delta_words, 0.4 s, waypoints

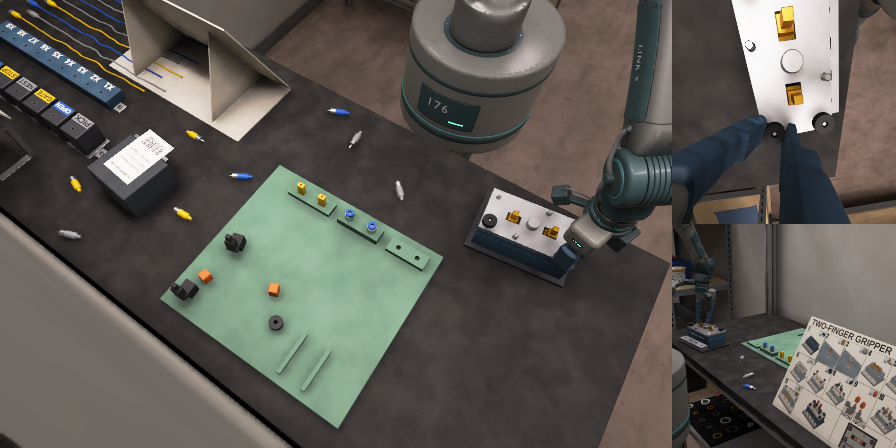R 405 727 352, 11 99 8, 79 -13 59, 23. Base. Camera 810, -1 87 49, 100 1 0

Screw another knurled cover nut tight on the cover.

R right 1 near 9 cw 54 close 23 B500500500
